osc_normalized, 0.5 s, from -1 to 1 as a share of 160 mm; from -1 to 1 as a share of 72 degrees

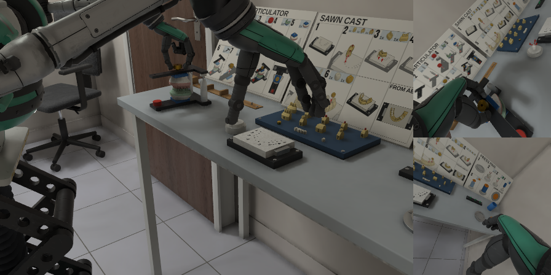R 496 -385 227, 1 0 -100, 100 0 1, 96, tips 15 -12 123, 21 106 124, 4 106 125, -13 107 122, -28 104 102. L 497 363 131, -1 -2 -100, -99 12 1, 30, tips 15 -25 125, 24 -69 125, 6 -69 125, -10 -40 63, -21 -39 59. Base. Camera 276 -902 428, 21 89 -39, 97 -25 -5

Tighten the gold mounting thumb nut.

[0.000, 0.000, 0.000, 0.000, 0.000, 0.000, -1.00, 0.000, 0.000, 0.000, 0.000, 0.000, 0.000, 0.000, 0.000, 0.000, 0.000, 0.000, 0.000, 0.000, 0.000, 0.000, -0.004, 0.018, -0.005, 0.004, 0.008, 0.789, 0.38, 0.000, 0.000, 0.000, 0.000, 0.000, 0.000, 0.000, 0.000, 0.000, 0.000, 0.000, 0.009, 0.000, 0.000, 0.000, 0.000, 0.000, 0.000]
